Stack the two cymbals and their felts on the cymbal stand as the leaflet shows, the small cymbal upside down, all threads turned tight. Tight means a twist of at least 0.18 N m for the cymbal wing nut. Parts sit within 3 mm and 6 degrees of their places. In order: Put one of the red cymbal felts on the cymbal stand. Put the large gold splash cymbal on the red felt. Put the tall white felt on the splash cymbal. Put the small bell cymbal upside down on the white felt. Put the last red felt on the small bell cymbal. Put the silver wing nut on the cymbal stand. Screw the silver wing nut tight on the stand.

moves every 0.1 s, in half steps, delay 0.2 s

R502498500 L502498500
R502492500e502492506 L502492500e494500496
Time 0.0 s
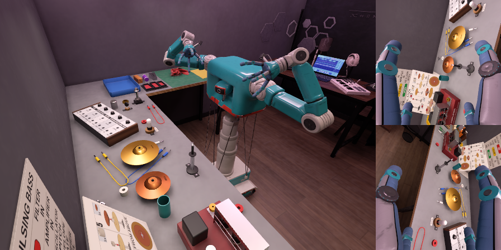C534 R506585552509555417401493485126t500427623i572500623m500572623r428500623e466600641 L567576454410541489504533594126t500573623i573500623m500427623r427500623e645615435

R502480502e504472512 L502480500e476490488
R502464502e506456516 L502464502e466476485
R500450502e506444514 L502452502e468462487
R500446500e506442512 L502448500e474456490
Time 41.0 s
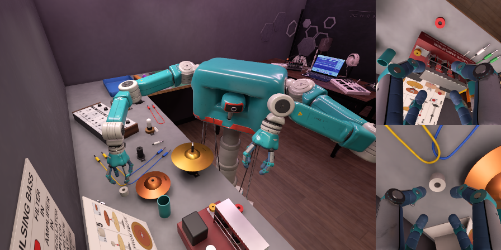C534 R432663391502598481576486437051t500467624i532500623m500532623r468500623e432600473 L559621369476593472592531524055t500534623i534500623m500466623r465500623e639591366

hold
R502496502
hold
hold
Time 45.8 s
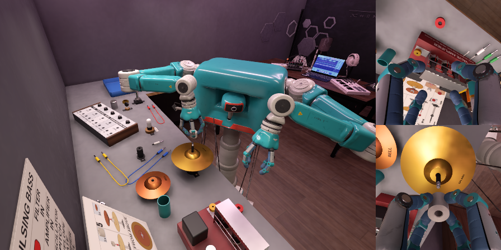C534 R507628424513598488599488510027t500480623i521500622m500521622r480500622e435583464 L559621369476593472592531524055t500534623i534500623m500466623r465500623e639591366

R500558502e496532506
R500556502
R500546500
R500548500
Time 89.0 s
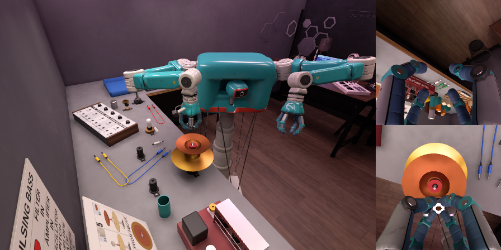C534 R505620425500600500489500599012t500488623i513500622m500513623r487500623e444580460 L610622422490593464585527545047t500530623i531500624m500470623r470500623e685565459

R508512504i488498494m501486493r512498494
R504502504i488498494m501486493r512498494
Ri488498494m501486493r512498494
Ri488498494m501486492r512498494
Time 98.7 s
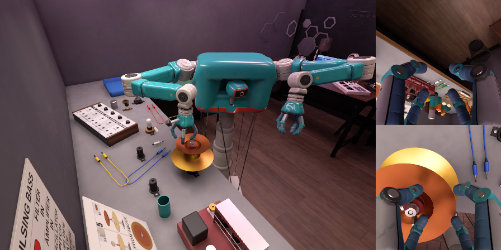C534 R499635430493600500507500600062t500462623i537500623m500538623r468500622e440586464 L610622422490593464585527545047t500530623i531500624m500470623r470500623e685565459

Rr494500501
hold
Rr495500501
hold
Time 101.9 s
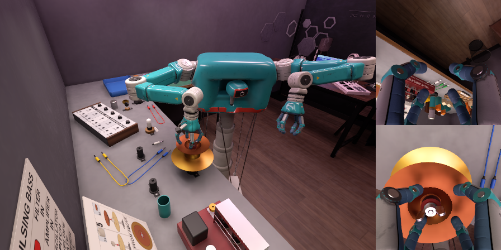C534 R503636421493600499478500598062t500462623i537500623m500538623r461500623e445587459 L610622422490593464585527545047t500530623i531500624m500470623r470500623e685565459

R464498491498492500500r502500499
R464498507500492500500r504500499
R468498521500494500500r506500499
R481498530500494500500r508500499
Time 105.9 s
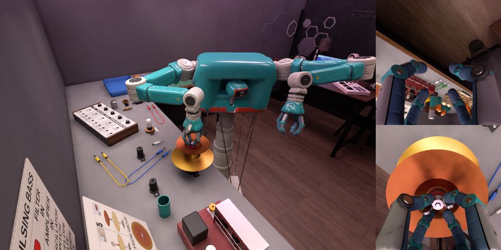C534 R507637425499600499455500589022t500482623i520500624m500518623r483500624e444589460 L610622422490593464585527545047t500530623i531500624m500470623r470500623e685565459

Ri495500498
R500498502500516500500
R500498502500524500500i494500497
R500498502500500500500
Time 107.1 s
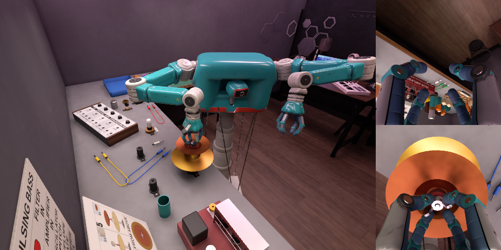C534 R507637424499600500460500592023t500482623i519500624m500518623r481500623e444589460 L610622421490593464585527545047t500530623i531500624m500470623r470500623e685565459

R494398518i500500499r499500500
R490398526i504500502
R489420534500500500500
R493452528i504500502
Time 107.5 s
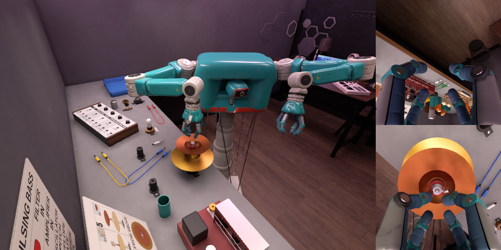C534 R506620427499600500445500584029t500479623i517500621m500521623r479500622e443579461 L610622422490593464585527545047t500530623i531500624m500470623r470500623e685565459

R496480512
hold
hold
R500498502
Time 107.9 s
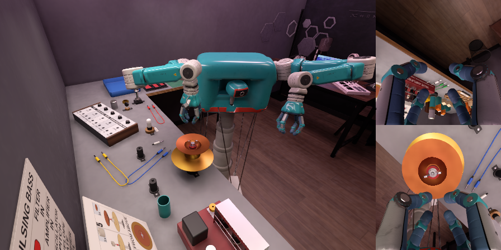C534 R505612431499600500445500584029t500479623i521500623m500521623r478500623e442576462 L610622422490593464585527545047t500530623i531500624m500470623r470500623e685565459

hold
hold
hold
hold
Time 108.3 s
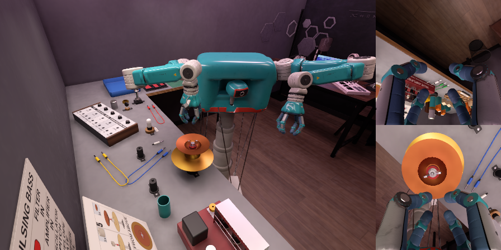C534 R505612431499600500445500584029t500479623i521500623m500521623r478500623e442576462 L610622422490593464585527545047t500530623i531500624m500470623r470500623e685565459

hold
hold
hold
hold
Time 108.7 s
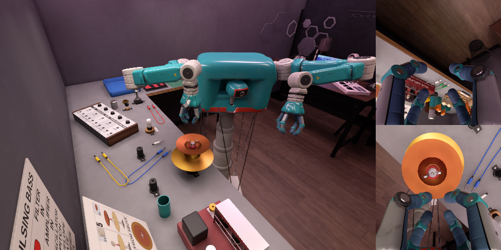C534 R505612431499600500445500584029t500479623i521500623m500521623r478500623e442576462 L610622422490593464585527545047t500530623i531500624m500470623r470500623e685565459

done
